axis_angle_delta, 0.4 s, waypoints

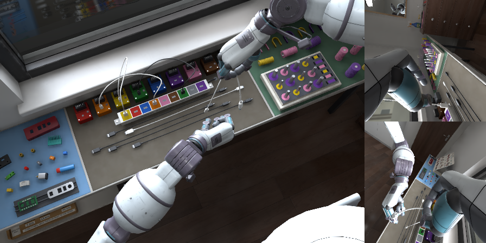R 542 -168 428, 0 0 -100, -1 100 0, 0, tips 24 49 134, 28 65 136, 9 56 79. L 516 -123 178, 71 -26 -66, 22 96 -15, 14, tips 21 -34 153, 23 -82 154, 8 -55 93. Base. Camera 148 151 1299, 34 -14 -93, -39 -92 0

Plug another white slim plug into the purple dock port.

right position: 0.0 0.1 0.1; rotation: -0.53 0.78 -0.33 0.2; thumb: 0.1 1.2 -0.7; index: 0.2 -1.0 -0.6; middle: 0.0 0.0 0.0
left position: 0.2 -1.4 0.1; rotation: -0.77 0.63 0.10 0.1; gripper: 1.4; thumb: 0.0 0.0 0.0; index: 0.0 0.0 0.0; middle: 0.0 0.0 0.0
base: 0.0 0.0 0.0
